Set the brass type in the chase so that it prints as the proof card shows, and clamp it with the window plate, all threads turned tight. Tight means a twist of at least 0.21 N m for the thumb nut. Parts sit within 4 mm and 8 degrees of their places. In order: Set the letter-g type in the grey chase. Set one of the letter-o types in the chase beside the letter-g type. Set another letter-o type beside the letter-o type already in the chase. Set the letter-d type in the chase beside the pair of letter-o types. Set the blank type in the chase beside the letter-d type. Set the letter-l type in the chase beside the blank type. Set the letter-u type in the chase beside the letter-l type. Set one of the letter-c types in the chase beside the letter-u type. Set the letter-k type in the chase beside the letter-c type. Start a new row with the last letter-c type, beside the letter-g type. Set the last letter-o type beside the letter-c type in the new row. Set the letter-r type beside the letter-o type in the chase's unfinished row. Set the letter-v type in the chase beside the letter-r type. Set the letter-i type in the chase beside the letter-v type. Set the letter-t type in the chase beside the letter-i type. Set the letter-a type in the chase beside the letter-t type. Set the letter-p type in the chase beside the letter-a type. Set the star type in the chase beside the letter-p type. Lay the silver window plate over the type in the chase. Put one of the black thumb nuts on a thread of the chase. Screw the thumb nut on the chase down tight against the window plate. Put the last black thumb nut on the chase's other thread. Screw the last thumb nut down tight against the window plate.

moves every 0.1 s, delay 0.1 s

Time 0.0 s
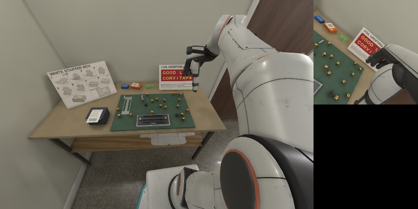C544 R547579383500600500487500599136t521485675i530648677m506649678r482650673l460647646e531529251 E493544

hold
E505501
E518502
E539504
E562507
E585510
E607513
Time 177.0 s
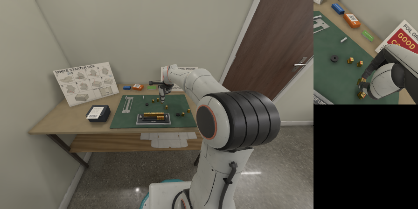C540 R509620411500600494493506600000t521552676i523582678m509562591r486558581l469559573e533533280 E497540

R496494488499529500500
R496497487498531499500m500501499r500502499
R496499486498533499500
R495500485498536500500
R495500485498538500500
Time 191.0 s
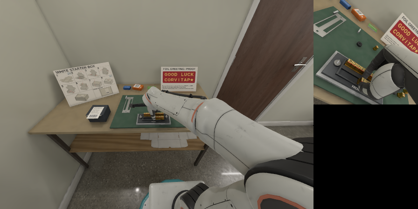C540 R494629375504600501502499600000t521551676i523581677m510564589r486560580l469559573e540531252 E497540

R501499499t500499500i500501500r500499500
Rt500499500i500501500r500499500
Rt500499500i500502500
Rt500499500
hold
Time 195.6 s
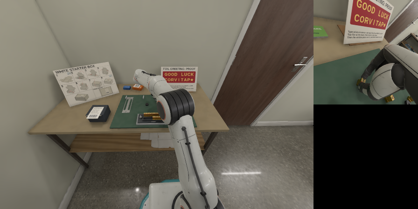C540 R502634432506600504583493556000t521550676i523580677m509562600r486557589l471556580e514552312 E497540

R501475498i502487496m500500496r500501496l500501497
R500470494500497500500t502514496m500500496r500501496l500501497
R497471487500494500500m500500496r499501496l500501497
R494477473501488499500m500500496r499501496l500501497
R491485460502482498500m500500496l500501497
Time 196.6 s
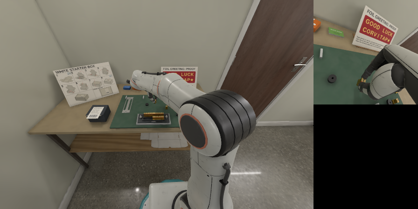C540 R495618405507599511551487585000t521551676i523580678m509564590r486559580l469559572e526533278 E497540

R489500450501477500500
R490501451501478500500
R491502455501480500500
R493505467501485501500
R496507480500491501500
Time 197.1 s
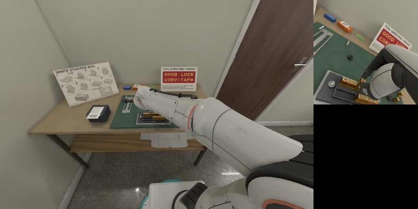C540 R488619377502598519509481598000t521551676i523580678m509564589r485561580l469560572e544531248 E497540

R498512491498495501500
R500513498
R501509500
hold
hold
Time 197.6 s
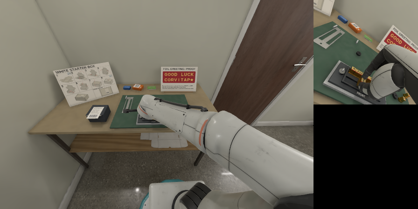C540 R487624373500598518503482598000t521551676i523580678m509564589r485561580l469560572e544531247 E497540

R504502501500500501500
R507504502500500502500
R507505501500500502500
R504503500
R502502500
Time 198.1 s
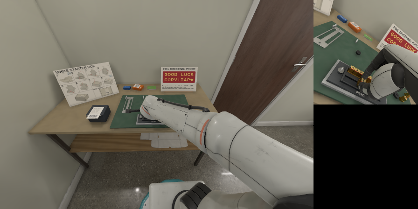C540 R489626374498598517503483598000t521551676i523580678m509564589r485561580l469560572e544531246 E497540

R501501500
R501501498
R501500497
R501501497
R500501499499500500500
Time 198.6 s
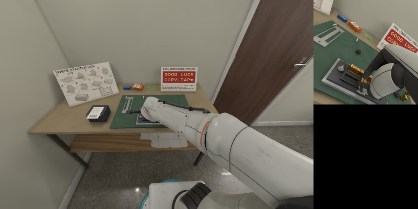C540 R489627373498598518503483598000t521551676i523580678m509564589r485561580l469560572e544532246 E497540

R500501502496500498500
R500502504492500495500
R500502505492500495500
R501501504494500496500
R503500502496500499500
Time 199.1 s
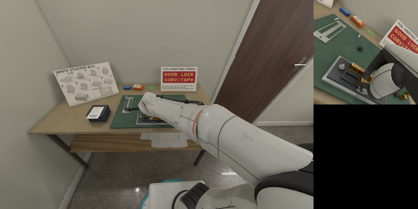C540 R489628374504600508503492600000t521551676i523580678m509564589r485561580l469560572e541531252 E497540

R503500501498500501500
R502500500500500502500
hold
hold
hold
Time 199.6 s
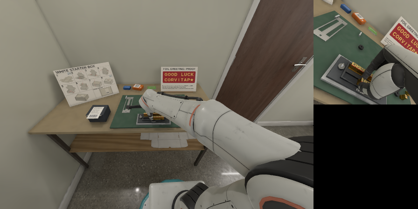C540 R490629375503600505503495600000t521550676i523580678m509564589r485561580l469560572e540531253 E497540

hold
Rt500507498i501493498
Rt499500500i500499500
R501500499t500499500i500501500
Rt500499500i500502500
Rt501498500i500503500
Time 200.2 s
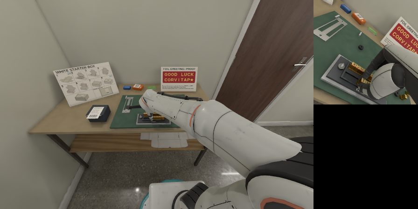C540 R490629375503600505503495600003t521548677i523581678m509564589r485561580l469560572e541531252 E497540

Rt500498500i499503500
Rt500498500i499504500
Ri499505500
Rt500500499
Rt500501500i499505501r501500500l499500500
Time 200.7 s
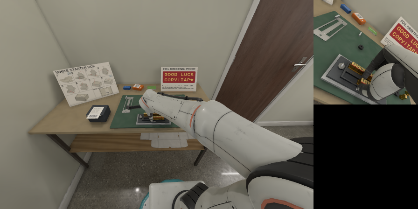C540 R490629374503600505503494600006t521546677i523583677m509564589r485561580l469560572e541531252 E497540

R501500500t500501500i499505501
R501499500
R501498499i499505501
R501496500r499500500l501500500
R501492500t500494500i498512501m500499506r499499502l501500502
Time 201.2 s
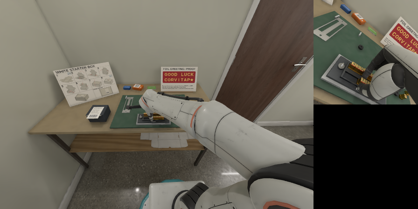C540 R490628374503600505503495600006t521547677i522586678m509564589r486561580l468560572e541531252 E497540

R501486500t500492500i498514501r500497509l502497505
R504484504500496500500i498515501m500499511l502497509
R509488510499488500500i499510500r500499504l501498505
R514493514499483500500i500499500m499501505r500500503
R515497515500483501500i501494500m499500503r500500503l500500502
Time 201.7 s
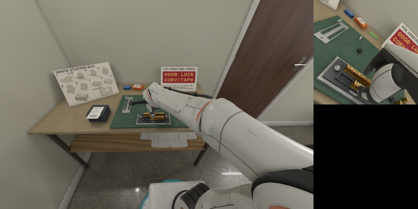C540 R492622377503600505491496599021t521539677i520602678m509562601r486558588l469557580e541531250 E497540

R513498514501485501500i501493500m500500503
R513498513501486501500m500500503r500500503l500500502
R513499513501485501500m500500503r500500503l501500502
R513499514501485501500
R514499514500485501500
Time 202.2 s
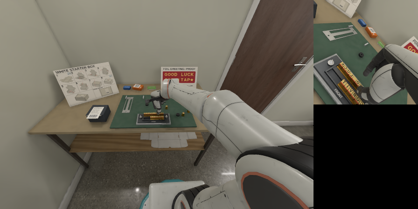C540 R500622386500600506459495591018t521539677i522595678m509562605r486558593l470556583e537530256 E497540

R514499514500484501500i500499500l500499501
R515500516500482501500l500499501
R517499518501480501500
R519499520501477501500
R521500522500475501500
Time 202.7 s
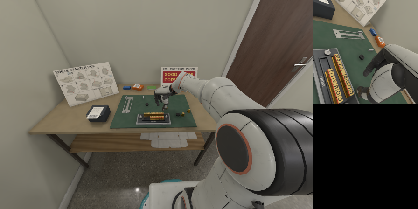C540 R508621395497600506429494570018t521539677i522595678m509562605r486558594l470556584e537531271 E497540

R523501524499474501500
R524503526499472501500
R523506526499472500500
R518511519498479500500
R511513511498487500500
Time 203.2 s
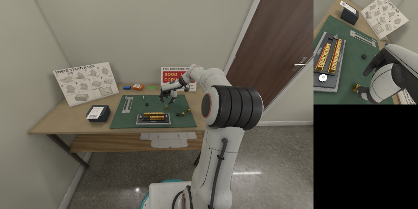C540 R519624408493600503405493529018t521539677i522595678m509562605r486558594l470556584e543541300 E497540

R506509504499494500500
hold
R500499499
hold
hold
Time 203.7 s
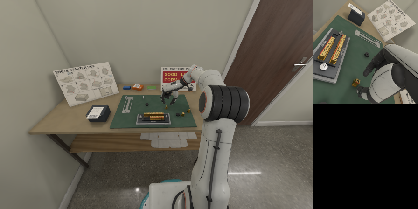C540 R521626409493600501403493524018t521539677i522595678m509562605r486558594l470556584e544543304 E497540

hold
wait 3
R497504497
R496508495
R497511496
R498512497501501500500
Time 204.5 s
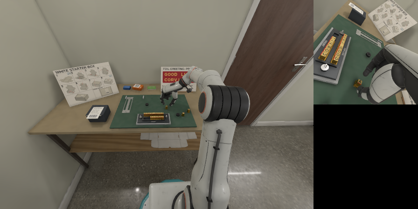C540 R519630408493600501403493524018t521539677i522595678m509562605r486558594l470556584e543543304 E497540

R499511499
R500508499500500500500t500502500i499496500
R501505499t500508500i500490500
Rt500512500i501486500
Rt500511500i501492499
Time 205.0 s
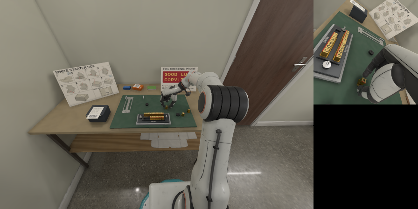C540 R519634408493600501403493525010t521543677i522589679m509562605r486558594l470556584e543543304 E497540

Rt500504500i501494499
Rt500499500
Rt501504498i501492498m500500498r500500499l501500499
Rt501511496i502488496m500499495r500500496l501501496
Rt501515495i502485495
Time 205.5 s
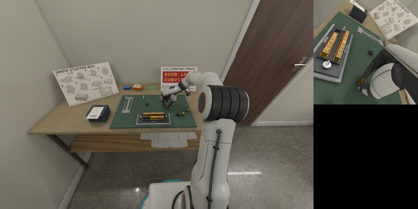C540 R519634408493600502403493525000t521549676i523580678m509562603r486557592l470556583e543543304 E497540

R500498500m500500495r500500496l501501496
R500494500m500500495r500500496l501501497
R500484499t502514496i502487496r499500496l500501497
R499474498500501500500m500500496r499501496l500501497
R496470494500505500500m500500496r500501496l500501497
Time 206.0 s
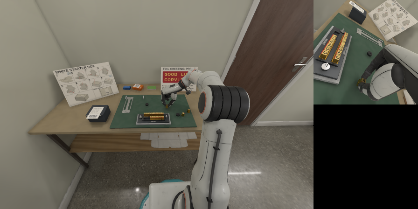C540 R519628408493600502404493525000t521550676i523580678m509562597r486558586l470558577e543542303 E497540

R491473489500510501500
R483481482501518502500m500500496r500501496l500501497
R477488475501526502500
R473493471502529502500m500501497r499501497l500501497
R474496472502528502500
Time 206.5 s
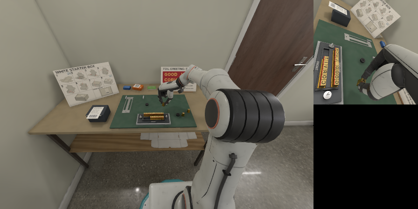C540 R509619398492600505420490559000t521550676i523580678m509562591r486559581l469559573e538532278 E497540

R475499473502528502500m500502498r499502499
R478500476502525501500
R481500480502520501500
R484499484502517501500
R487499486502514500500
